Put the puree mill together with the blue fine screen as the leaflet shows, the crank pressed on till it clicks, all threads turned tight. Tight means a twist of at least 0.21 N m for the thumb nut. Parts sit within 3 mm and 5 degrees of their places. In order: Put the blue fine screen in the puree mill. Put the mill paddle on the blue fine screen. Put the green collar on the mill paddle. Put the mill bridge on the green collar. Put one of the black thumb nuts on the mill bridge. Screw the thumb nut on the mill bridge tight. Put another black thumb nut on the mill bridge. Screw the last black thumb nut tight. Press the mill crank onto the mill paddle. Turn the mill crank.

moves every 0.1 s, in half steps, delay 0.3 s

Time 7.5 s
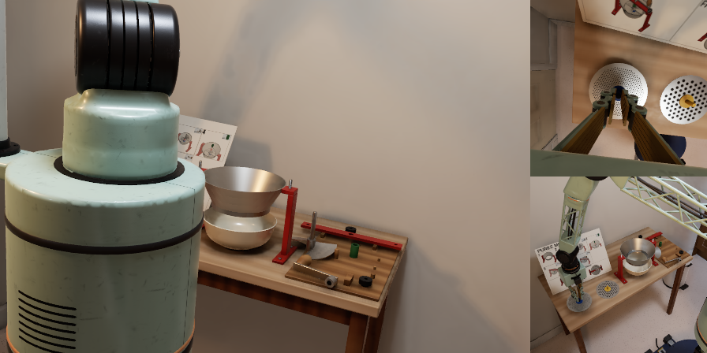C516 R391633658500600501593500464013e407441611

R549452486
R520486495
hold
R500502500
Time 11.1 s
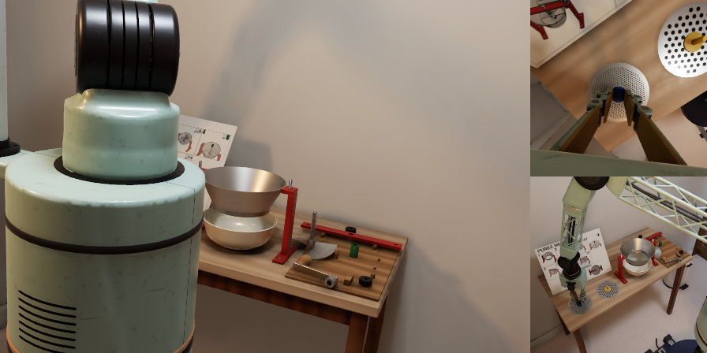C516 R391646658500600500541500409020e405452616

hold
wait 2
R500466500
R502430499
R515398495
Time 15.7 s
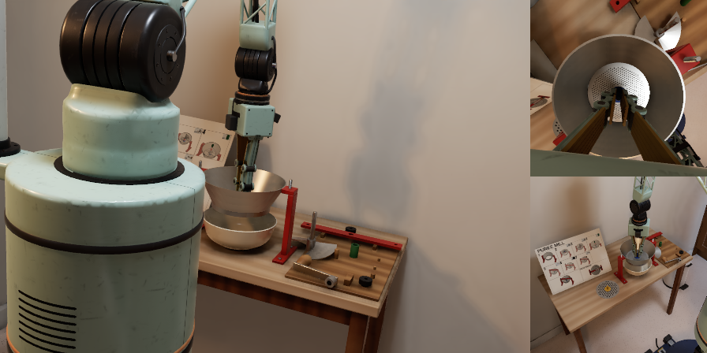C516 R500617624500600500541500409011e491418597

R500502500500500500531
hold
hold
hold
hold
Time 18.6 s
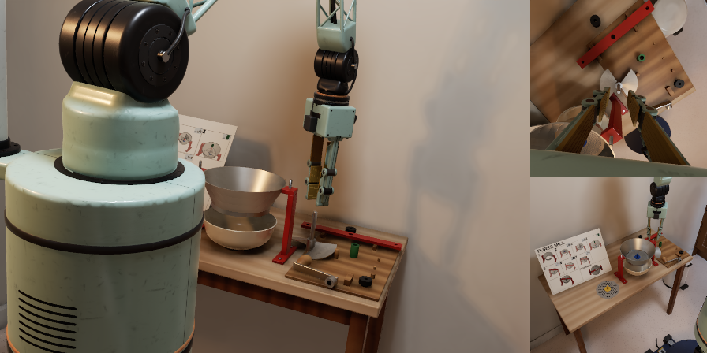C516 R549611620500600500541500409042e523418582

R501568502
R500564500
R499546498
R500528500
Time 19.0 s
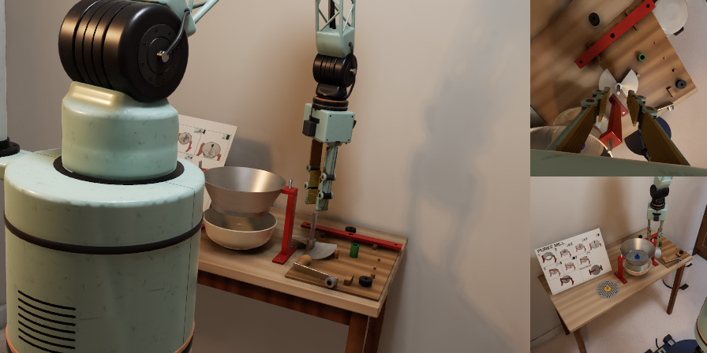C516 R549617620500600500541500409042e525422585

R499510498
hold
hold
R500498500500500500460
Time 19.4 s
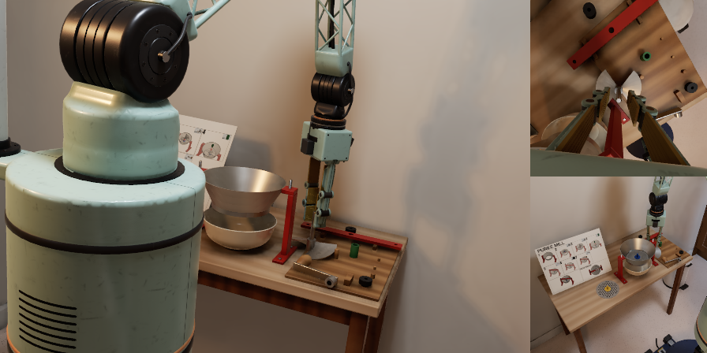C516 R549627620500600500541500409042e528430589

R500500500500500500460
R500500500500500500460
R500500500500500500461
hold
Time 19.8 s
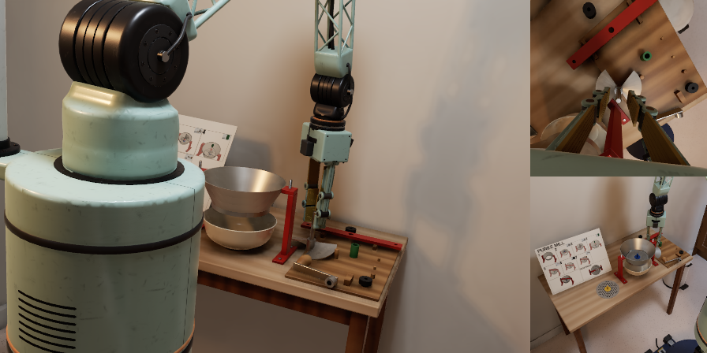C516 R549627620500600500541500409042e528430589

hold
hold
hold
hold
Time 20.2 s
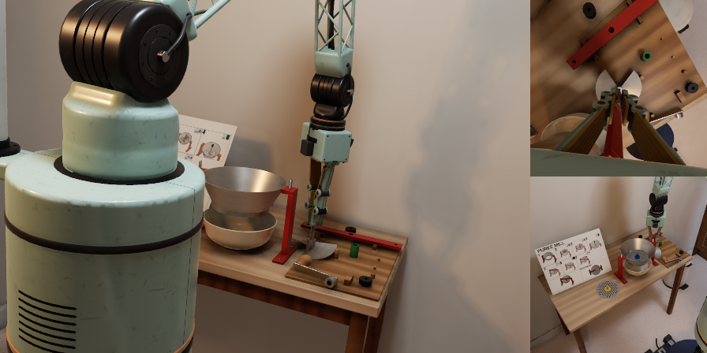C516 R549627620500600500541500409011e528430589

hold
R502466499500502500500
R504428500500504500500
R508392498500510500500
R513380498498518501500
R509374500498522501500
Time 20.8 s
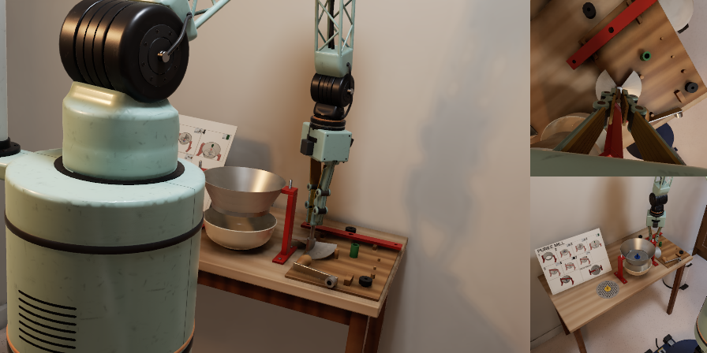C516 R549625620500600500541500409011e528429588

R503372501498524501500
R490374502498526501500
R477376502498528501500
R456384505498528501500
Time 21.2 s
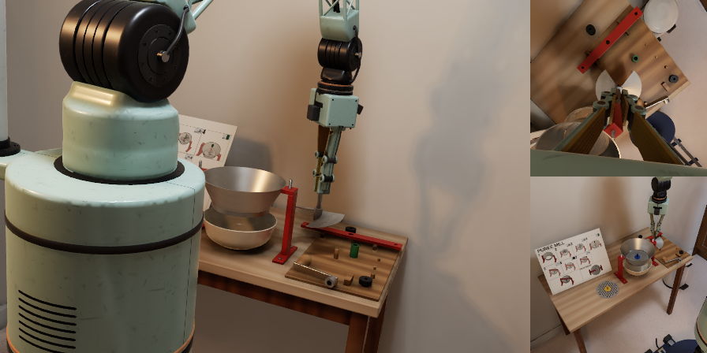C516 R551601620500600500530500405011e521411576

R436396506498526501500
R413418508498524501500
R393444509499520503500
R383480509499514503500
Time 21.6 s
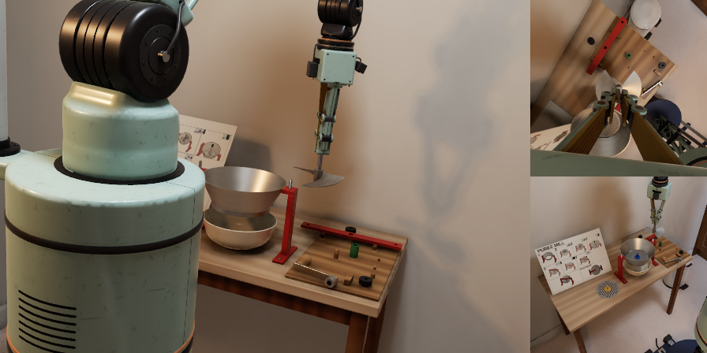C516 R546576620501600500511500401011e509394564

R381512510500508504500
R385544510
R398566509
R419582507
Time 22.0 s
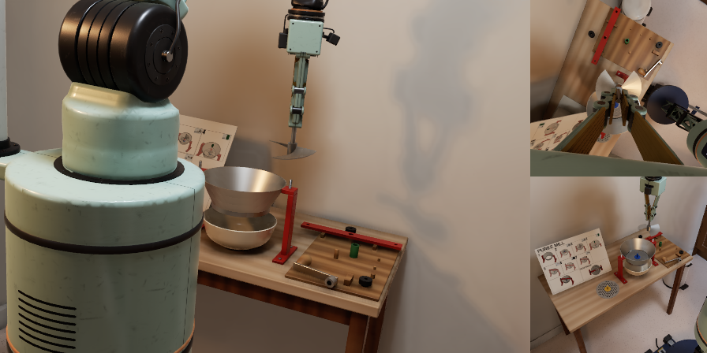C516 R525563622502600500496500400011e493384559

R442588503
R468574502
R487552500
R497526499501500502500
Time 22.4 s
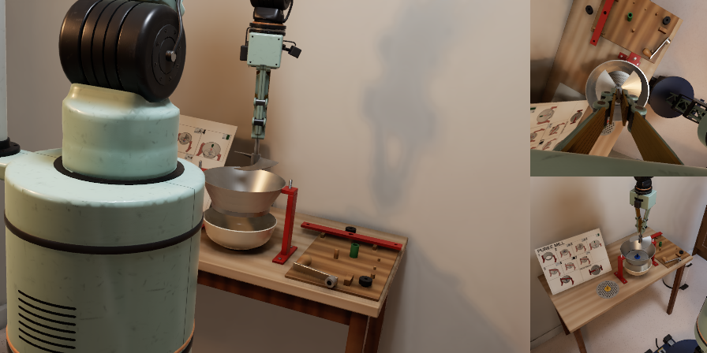C516 R504576624502600500495500400011e484389569

hold
hold
hold
R498514501
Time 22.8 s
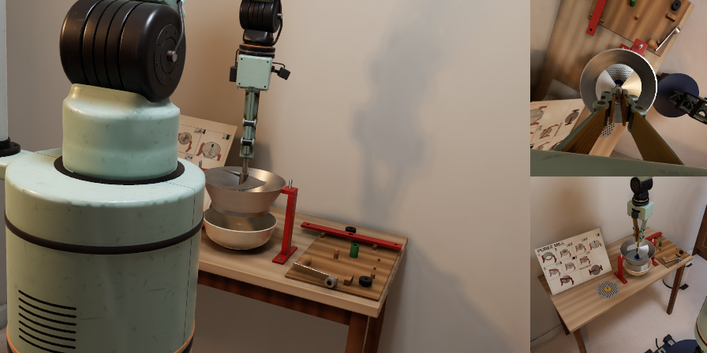C516 R500588624500600500495500400011e485396577

R500528500
R501546502
R500552500
R500546500
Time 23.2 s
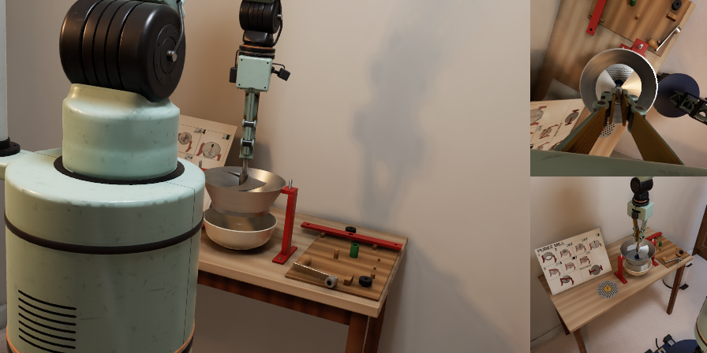C516 R500589624500600500495500400011e485396578

R499530498
R499512498
R500504500
hold
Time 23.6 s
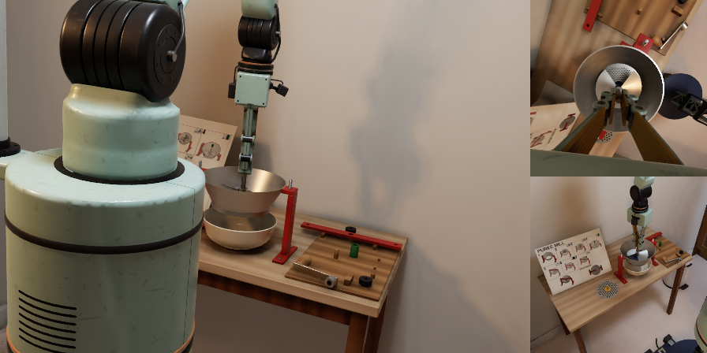C516 R500599624500600499495499400011e488403585

hold
R500504500500500500531
hold
hold
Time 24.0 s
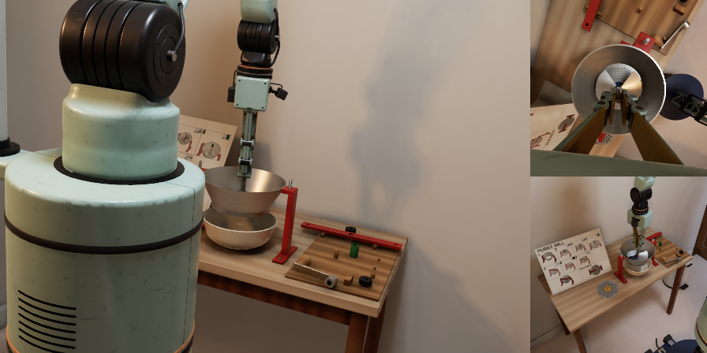C516 R500600624500600500495500400011e488404586

hold
hold
hold
R500482500
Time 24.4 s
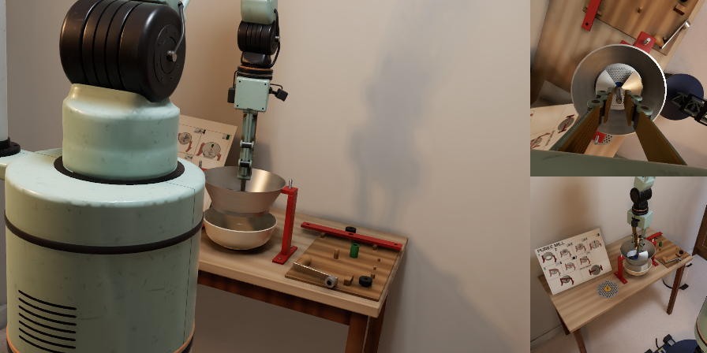C516 R500601624500600500495500400034e488405587

R500452500
R516428497
R544422495
R579442493
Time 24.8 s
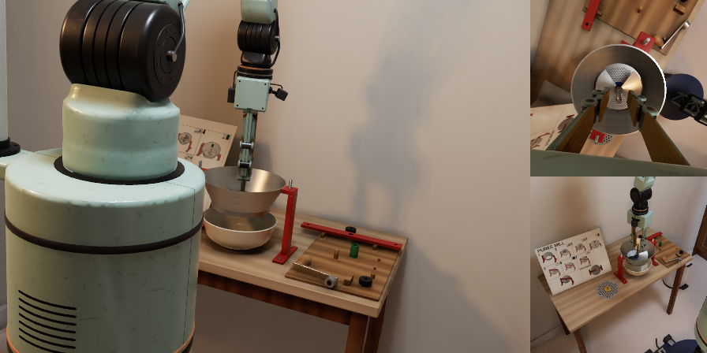C516 R500600624500600500495500400042e488404586

R605474492
R617508491498500501506
R619526490
R617536489
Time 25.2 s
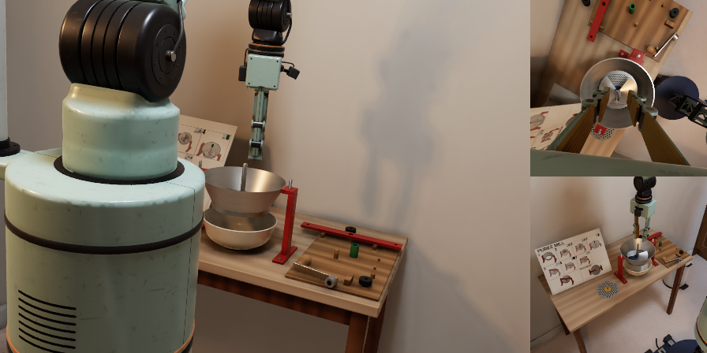C516 R508585623500600501495501400042e490394574

R615542490
R612552489
R608556489
R606562489
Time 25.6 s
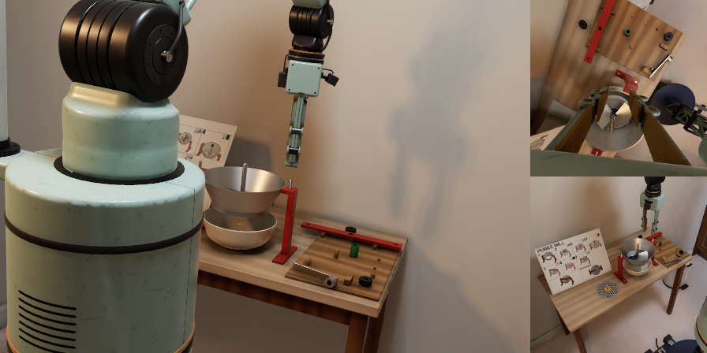C516 R532588621498600500495500400048e507400573

R602570491
R595578490
R586586490
R574590492
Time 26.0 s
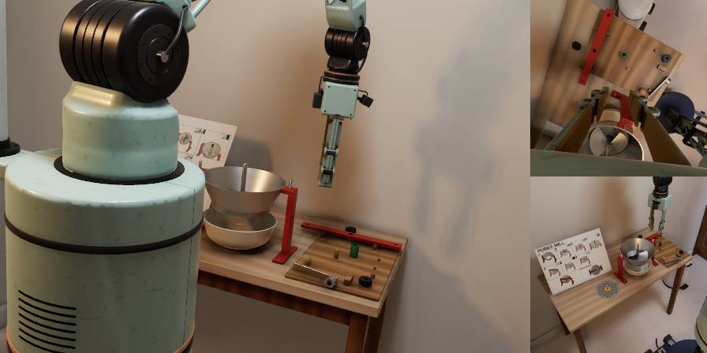C516 R554599619498600500495499400048e524411574

R556592493
R538580495
R519562498
R506538499
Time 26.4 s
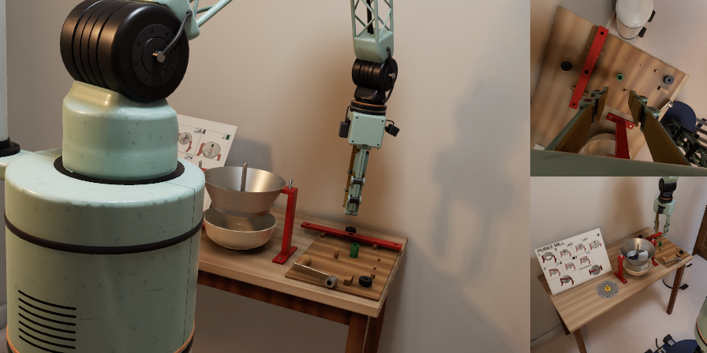C516 R572617618498600499495499400048e540427578

R502518499
hold
hold
hold
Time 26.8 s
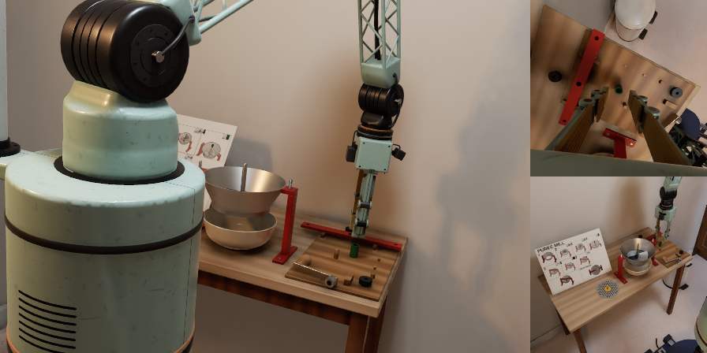C516 R577630617499600499495499400048e546438581

R500520500
R502542499
R502556499
R500550500
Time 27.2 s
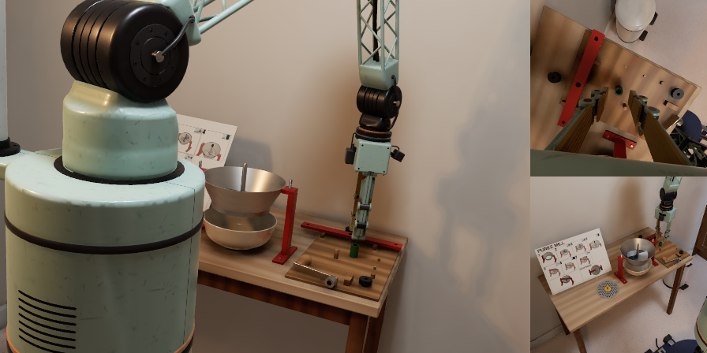C516 R577630617500600500495500400048e546438581

R498536501
R501522502
hold
hold
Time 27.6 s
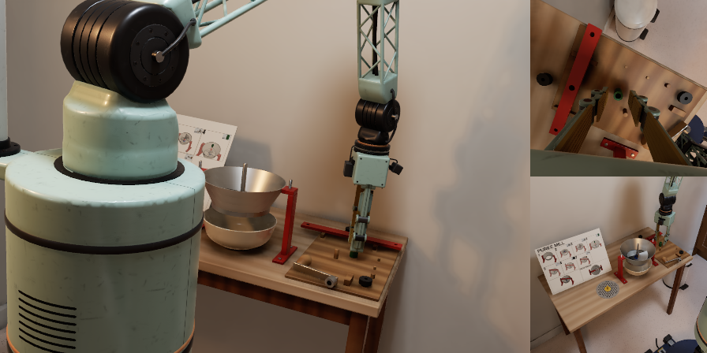C516 R578640617499600499495499400048e549446584

R500500500
R500500500500500500460
R500500500500500500460
R500500500500500500460
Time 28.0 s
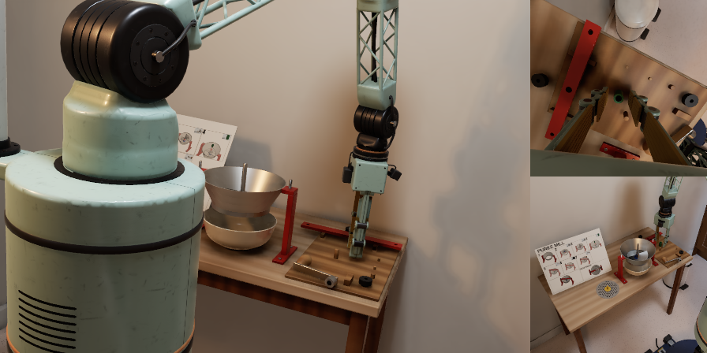C516 R578643617500600500495500400048e550448585

R500500500500500500464
hold
hold
hold
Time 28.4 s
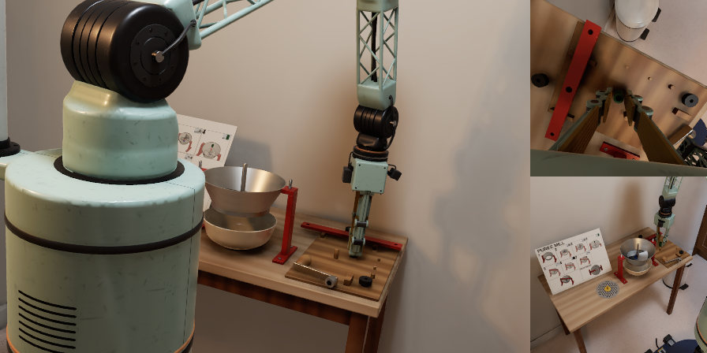C516 R578643617500600500495500400022e550448585

hold
R500466500
R496432500500502500500
R480400501500504500500
R466394503498506501500
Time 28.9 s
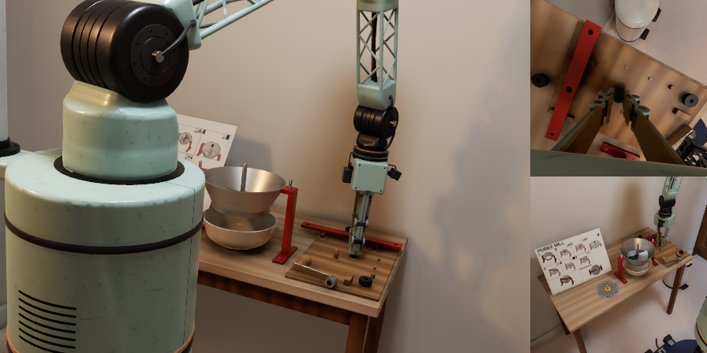C516 R578643617500600500495500400020e550448585

R447394505498508501500
R433400508496508502500
R419410507496508502500
R413414508497508504500
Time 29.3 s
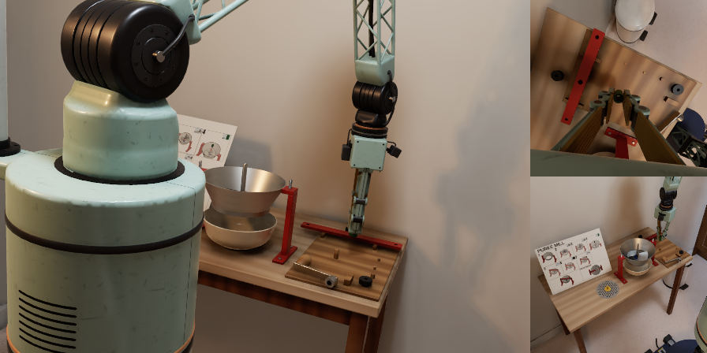C516 R574625617501600501492501400020e542432580

R407420509497510504500
R404426508498510505500
R399434511498510505500
R396436510498510505500
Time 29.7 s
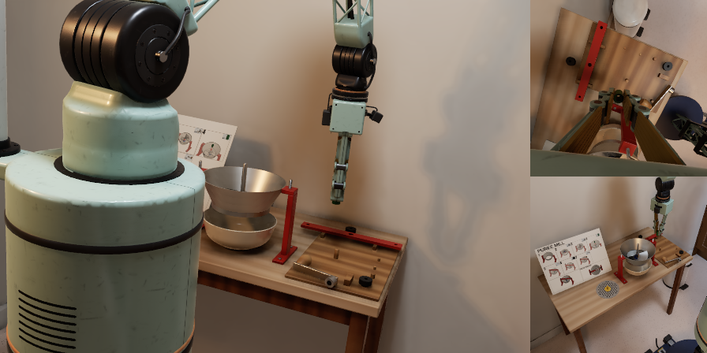C516 R559605619502600501486501401020e526414576

R392442511497510504500
R389446509497508504500
R387454509498508505500
R385464510500508504500
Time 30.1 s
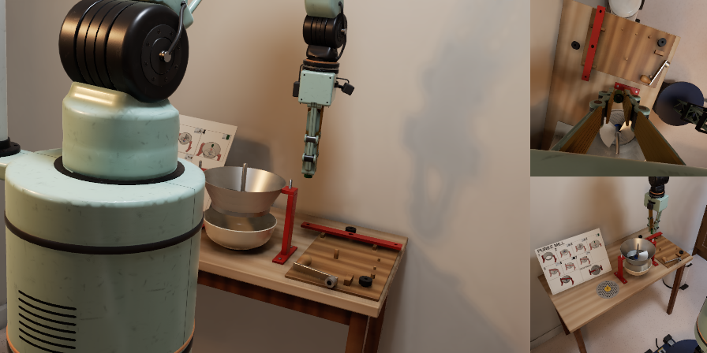C516 R538590621502600501479501402020e509401573

R392484510500508504500
R403502511500506504500
R435522507498504505500
R464532504
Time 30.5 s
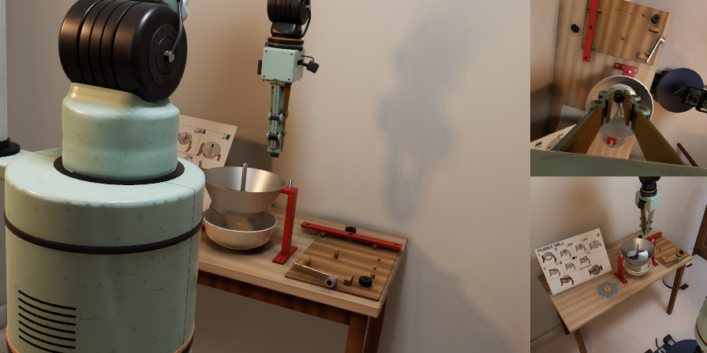C516 R515580623502600500472501404020e492392570

R487524502
R496510500
hold
hold
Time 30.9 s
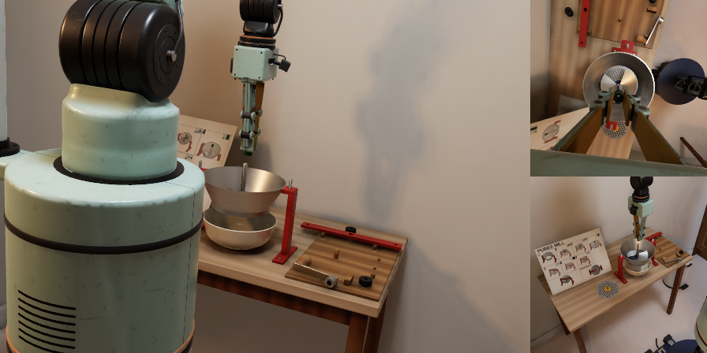C516 R500583624501600499469500405020e484393574

R500510500
R500522500
R501540502
R500552500
